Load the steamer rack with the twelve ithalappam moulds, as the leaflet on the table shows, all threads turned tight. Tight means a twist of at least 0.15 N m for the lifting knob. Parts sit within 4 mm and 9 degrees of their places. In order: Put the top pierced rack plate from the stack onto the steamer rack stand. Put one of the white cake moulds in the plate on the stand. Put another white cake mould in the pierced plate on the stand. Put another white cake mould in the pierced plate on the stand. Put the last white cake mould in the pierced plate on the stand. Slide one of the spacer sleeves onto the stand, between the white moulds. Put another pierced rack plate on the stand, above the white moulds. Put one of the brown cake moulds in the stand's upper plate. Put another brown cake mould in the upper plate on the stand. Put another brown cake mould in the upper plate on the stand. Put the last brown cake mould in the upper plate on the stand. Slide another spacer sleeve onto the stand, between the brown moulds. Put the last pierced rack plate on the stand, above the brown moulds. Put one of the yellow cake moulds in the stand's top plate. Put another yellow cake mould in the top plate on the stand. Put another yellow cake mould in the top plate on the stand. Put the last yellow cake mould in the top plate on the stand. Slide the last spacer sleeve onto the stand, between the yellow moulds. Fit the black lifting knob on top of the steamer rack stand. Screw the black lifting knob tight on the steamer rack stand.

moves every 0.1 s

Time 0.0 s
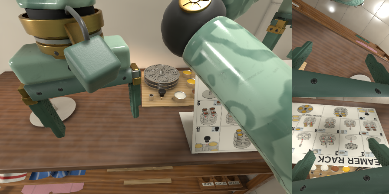C541 R578540328500600499406500467110e516515307 L480547288501600500405501467110e414490257 E481540

R500499499
R500497499 L500498499
R500493499e501494498 L500493498e502491495
R501486498e502489497 L501486498e504482492
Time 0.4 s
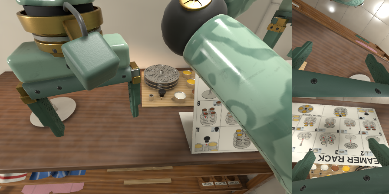C541 R578540329500600499406500467110e516515307 L479547288501600500406501467110e414490256 E481540

R501480497501500500500e503483495 L501479498501500500500e505476491
R501475498e503478494 L501475498e505475491
R500471499e504474492 L500472499e504476492
R500474500e504476493 L500474499e504476492
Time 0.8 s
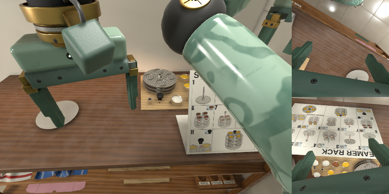C541 R577538332500600500406500467110e516515309 L478545292501600501406501467110e415490257 E481540

R500478500e503479495 L500477500e504477493
R500480499e503481495 L500479499e504478494
R500478499e503480495 L500479500e504479495
R500478500e503479495 L500478500e503479496
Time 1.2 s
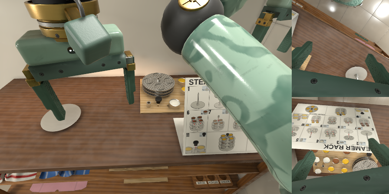C541 R576538335500600500406500467110e516515309 L477546295501600501406501467110e415488257 E481540

R500478500e503479495 L500478500e503478495
R500478500e503479496 L500478499e503478495
R500477499e503479496 L500478499e503479496
R500479500e503480496 L500479500e503479496
